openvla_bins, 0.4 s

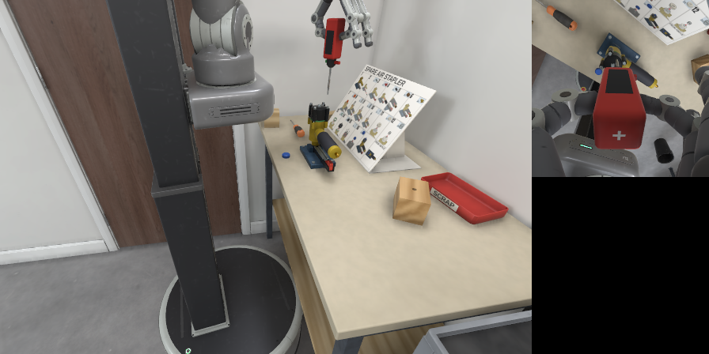R 207 -415 792, 3 85 52, 66 38 -65, 34, tips 0 -32 157, 30 95 177, 0 25 159, -30 97 176. Base. Camera 1295, -1 -84 -54

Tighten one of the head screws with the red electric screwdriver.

123 134 143 129 134 130 33 128 128 128 128 128 128 128 128 128 128 128 128 128 128 128
